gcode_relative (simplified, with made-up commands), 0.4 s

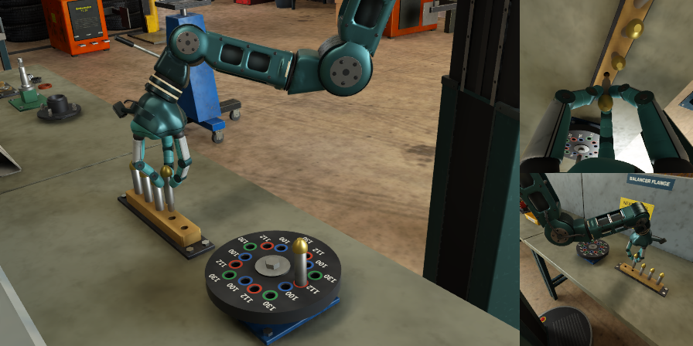R 500 -87 118, 0 0 -100, -96 -27 0, 11, tips 0 -14 152, 11 6 152, -12 7 153. Base. Camera 533 810 547, -20 -88 -44, -97 25 -5

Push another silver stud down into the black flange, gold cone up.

G91 G1 X-19.2 Y64.6 Z40.7 A0.2 B0.2 C7.1 S30.8
M100 (thumb) 0.0 6.1 -6.6
M100 (index) -8.3 -5.2 -11.6
M100 (middle) 7.7 -4.6 -11.3
